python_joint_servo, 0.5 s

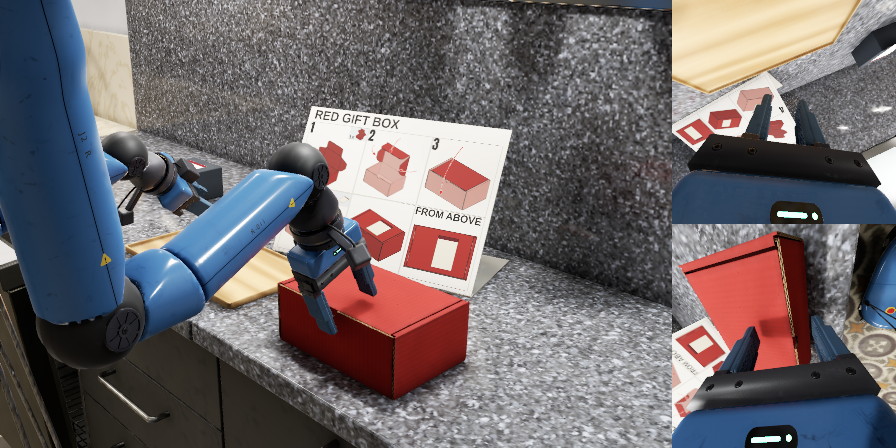R joints -20 0 108 -4 -87 -80, 492 -78 106, 37 7 -93, -91 -16 -38, 74. L joints 12 -19 119 -18 -47 -18, 472 350 142, 73 38 -57, -3 85 52, 34. Torso joints 845. Base. Camera -51 -875 576, 52 78 -34, 83 -55 0
right.servo_j([-0.357, 0.005, 1.890, -0.066, -1.513, -1.399])
right.gripper.move(0.074)
left.servo_j([0.211, -0.335, 2.071, -0.307, -0.817, -0.321])
left.gripper.move(0.034)
torso.move(0.845)
base.move(0.000, 0.000, 0.000)

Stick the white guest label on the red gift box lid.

right.servo_j([-0.192, 0.253, 1.757, 0.002, -1.751, -1.552])
right.gripper.move(0.019)
left.servo_j([0.629, -0.197, 1.967, 0.113, -0.862, -1.148])
left.gripper.move(0.039)
